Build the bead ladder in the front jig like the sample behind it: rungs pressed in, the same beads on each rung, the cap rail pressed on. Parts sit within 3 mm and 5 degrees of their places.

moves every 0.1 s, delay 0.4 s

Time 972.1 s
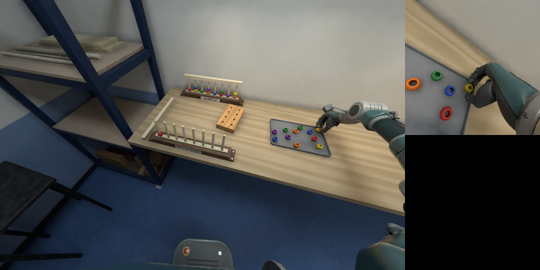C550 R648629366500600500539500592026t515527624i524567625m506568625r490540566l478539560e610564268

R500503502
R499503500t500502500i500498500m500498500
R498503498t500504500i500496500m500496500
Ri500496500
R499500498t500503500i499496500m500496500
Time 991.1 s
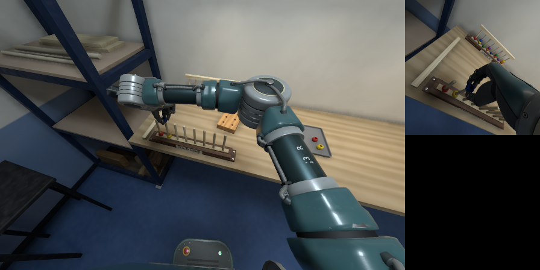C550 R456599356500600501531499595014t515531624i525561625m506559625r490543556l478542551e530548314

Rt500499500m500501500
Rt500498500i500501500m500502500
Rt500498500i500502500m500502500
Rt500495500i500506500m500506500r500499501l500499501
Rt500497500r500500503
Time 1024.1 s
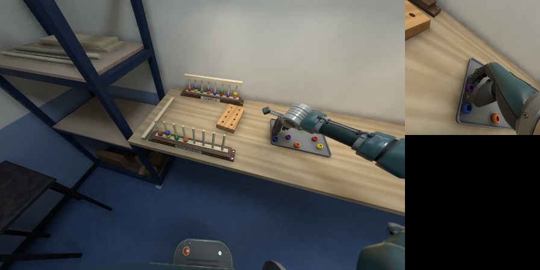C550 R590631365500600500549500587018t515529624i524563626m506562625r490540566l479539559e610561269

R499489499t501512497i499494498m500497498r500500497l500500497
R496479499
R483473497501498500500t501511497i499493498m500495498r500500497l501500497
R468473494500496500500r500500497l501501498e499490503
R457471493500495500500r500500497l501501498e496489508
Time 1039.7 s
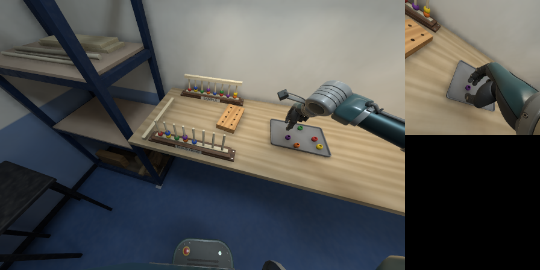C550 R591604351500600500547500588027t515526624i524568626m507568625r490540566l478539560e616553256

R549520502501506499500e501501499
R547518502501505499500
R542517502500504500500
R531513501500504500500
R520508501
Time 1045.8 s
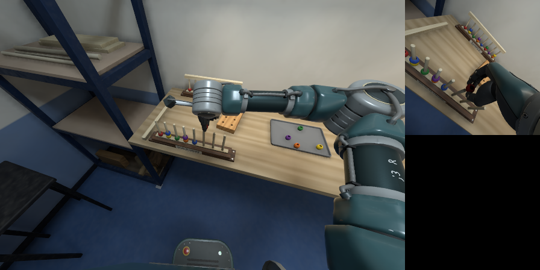C550 R498597344499600500514500599014t515531624i524560625m506560625r489542556l478542551e576546304

Rt500499500i500501500m500501500
R499500499i500501500m500501500
Rt500498500i500502500m500502500
Rt500498500i500502500m500502500
Rt500495500i499506500m500506500r500499501l500499501
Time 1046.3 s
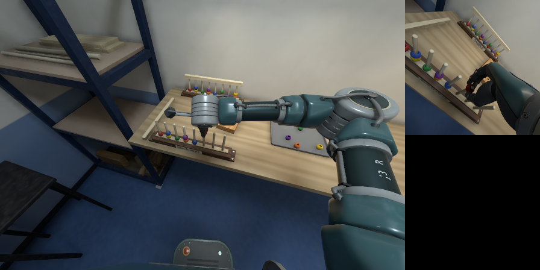C550 R498605343500600501514499599015t515530624i524560625m506560625r489542556l478542551e575550305

Rt500497500r500499504
Rt500499500l501498504
Ri500501500r500499507l501497504
R499496499l501499505
R499480499r500499504
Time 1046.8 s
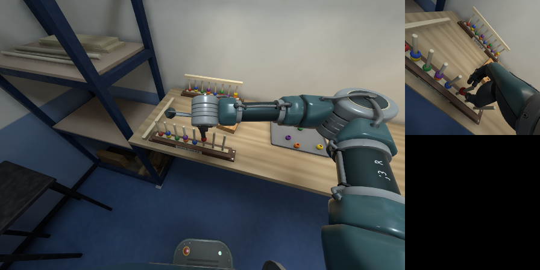C550 R498605343500600501514499599022t515527624i524564626m506564625r490542556l478542552e575550305

R502465499r500500502l500501503e503480496
R520471503500501500500l500500502e517485488
R539488508500502500500e533496479
R551499511499502500500e541504473
R553500512500502500500e538504471
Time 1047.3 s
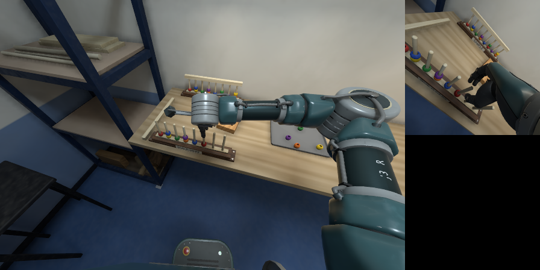C550 R498602343500600500514499599027t515525624i523568626m506568625r490540565l479539558e576549304

R551500511500502500500
R550499511500502500500
R551499511500502500500
R552500511500502500500
R551500511500502500500e522503471
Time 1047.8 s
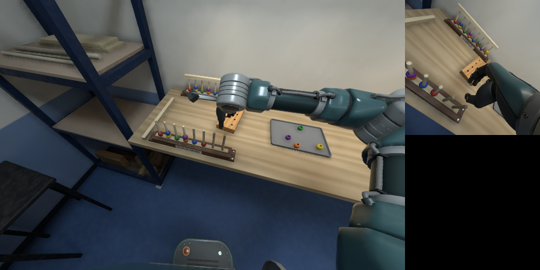C550 R520595348500600500517500599027t515525624i523568626m506568625r490540566l478539560e594546290

R551500511500502499500e519503473
R551501511500502499500e516503475
R551505511500502500500e515505475
R550507511501502500500e511506480
R550510511501502500500e510507481
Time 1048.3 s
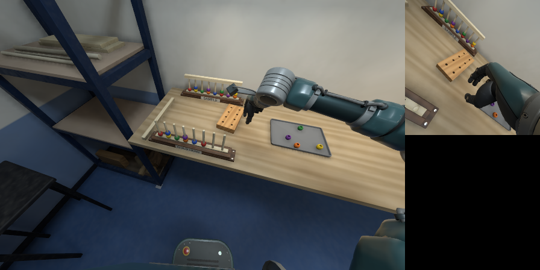C550 R545595354499600500520500598027t515525624i523568626m506568625r490540566l478539560e605549278

R549514511500502500500e507506486
R548517511500503500500
R547519511
R546522510501502499500
R546522510501502499500
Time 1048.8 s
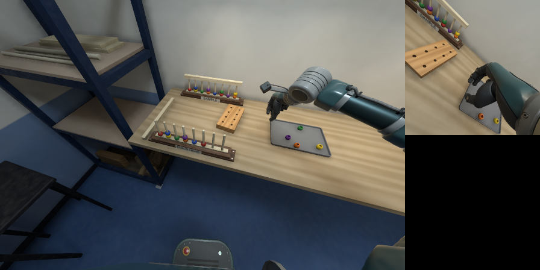C550 R572598360500600500523500597027t515525624i523568626m506568625r490540566l478539560e612551266

R546522510500502500500
R546522510500502500500
R545522510501502500500e497506508
R543520510501502500500e495506511
R539517509501502499500e494506513
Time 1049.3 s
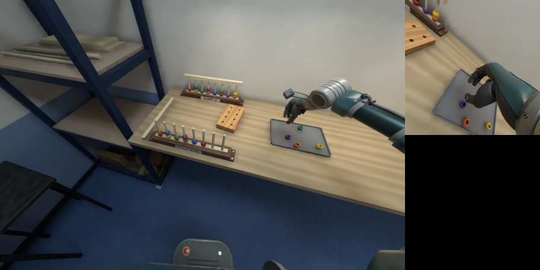C550 R598609366500600500527500596027t515525624i523568626m506568625r490540566l478539560e614555262

R529514506
R519509503
R509504501500501500500
hold
hold
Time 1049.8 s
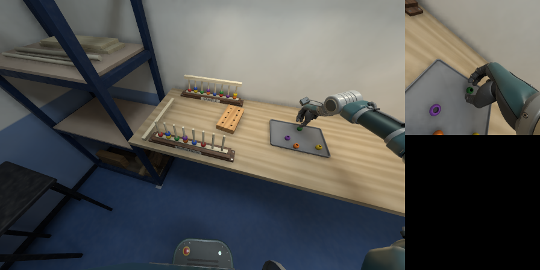C550 R624622371500600500530500595027t515525624i523568626m506568625r490540566l478539560e611560267

hold
hold
hold
R498506499
R497513499
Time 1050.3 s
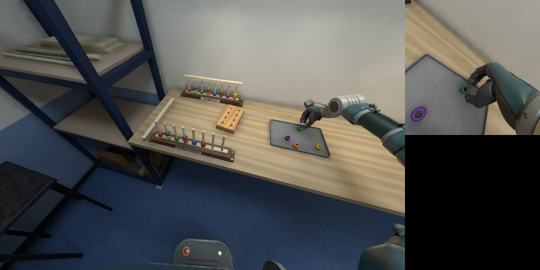C550 R628624372500600500531500595027t515525624i523568626m506568625r490540566l478539560e611561268

R497517499
R498515500
R499510499
R499504499t500503500i500497500m500497500
R499501498t500505500i500494500m500495500
R498501498m500495500
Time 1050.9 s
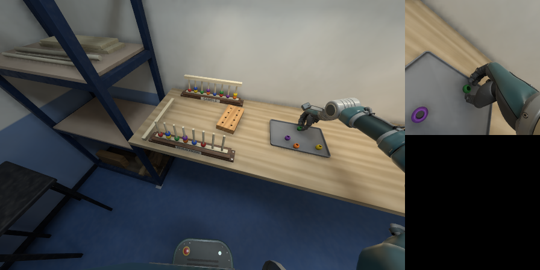C550 R627630372500600500531500595027t515525624i523568626m506568625r490540566l478539560e610563269

Rt500504500i500494500m500495500
Rt500504500i500494500m500495500
Rt500499500i500499500m500495500
Rt501504499i500497499m500499499
R499498499t501510497i499495498m500498498r500500498l501500498
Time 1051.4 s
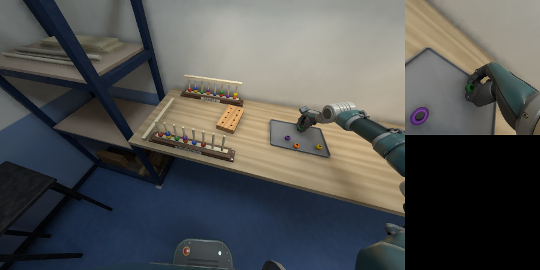C550 R627632372500600500531500595019t515529624i524563626m506563625r490540566l478539560e610564269

R499488499t501513497m500498498r500500497
R496478498t501511497i499495498m500497498l501501497
R483474495501499500500t501511497i499493498m500495498r500500497
R469475491r500500497l501500498
R459475489500498500500l500500498
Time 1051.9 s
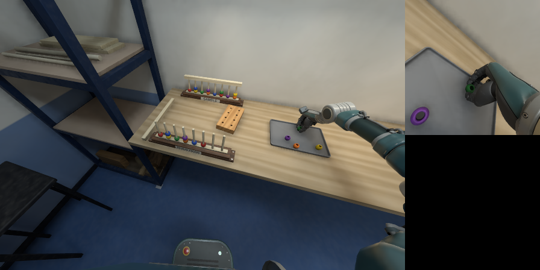C550 R628632372500600500531500595015t515530624i524560626m506560625r490540565l478539559e610564269

R454473489t502512496i498492497r500500497l500500498e504490493
R452473489499498500500t502514496i498491497m499494498l500500498e503488494
R452472488499498500500r500501497l500501498
R453472488500498500500l500501498
R453472488500498500500r500501498l500501498
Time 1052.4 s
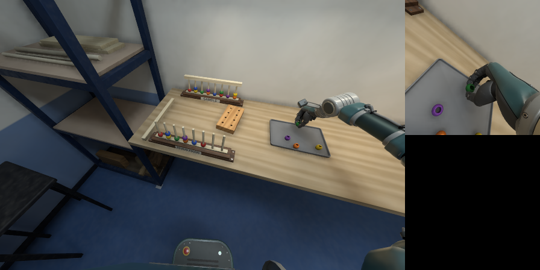C550 R617620370500600501530499595014t515531624i524561626m507560625r490540561l479540555e612560264

R453473488500497500500
R452474488
R451476488499498500500r500502499l500501499
R449480488499498500500e493490514
R447485488500498500500
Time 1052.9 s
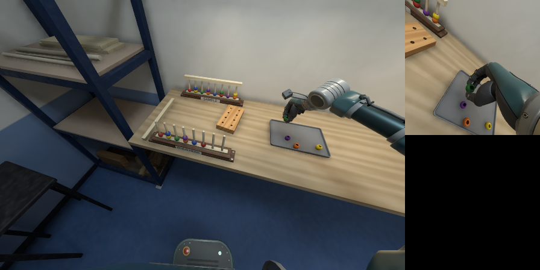C550 R592606364500600501527499596014t515531624i524560626m506559625r490541557l478541552e613555262

R446490487500498500500
R446495487500498500500
R446498487500498500500
R446501487500497500500e483496525
R446502487e480495527
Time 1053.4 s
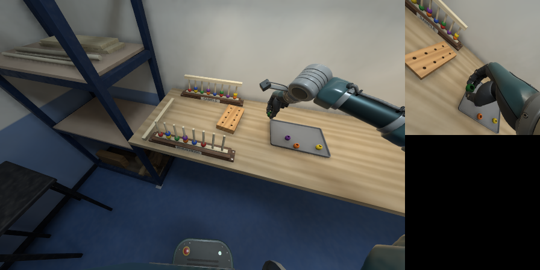C550 R563595358500600501522499597014t515531624i524560626m506559625r490543556l478542551e609550271

R446502487500498500500e476496529
R445502487499498500500e473496530
R445501487499498500500
R446501487500498500500
R449502487500498500500
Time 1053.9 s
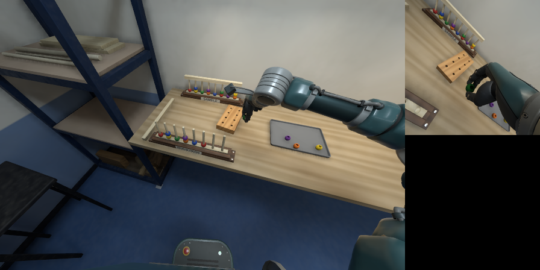C550 R538594353500600501519499598014t515531624i524560626m506559625r490543556l478542551e602549282

R454502488500498500500
R464501491e474496517
R475500494500499500500
R488499497
R496500498
